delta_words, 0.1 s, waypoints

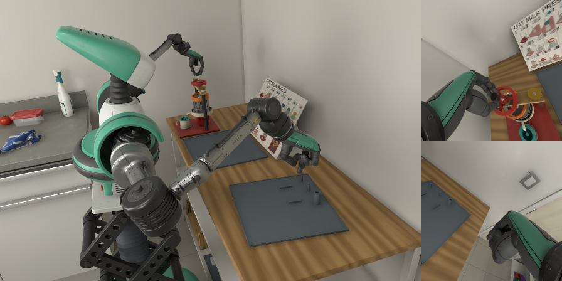R 194 493 781, 0 100 -1, 96 1 26, 0, tips 21 44 80, 17 48 124, 6 44 74, -10 40 66, -23 39 60. L -114 498 1842, 1 100 -1, -84 0 -54, 14, tips 15 -31 124, 24 -61 125, 6 -60 125, -10 -43 56, -22 -42 51. Base. Camera 816, -4 44 90, 100 8 0

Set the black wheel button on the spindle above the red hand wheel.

R near 1 tipaway 0t500500500i500499501m500500500r500500500l500500500 L left 1 down 6 away 6 tipaway 1 close 14t502487496i498509497m500505498r500500500l501501501 B500500500
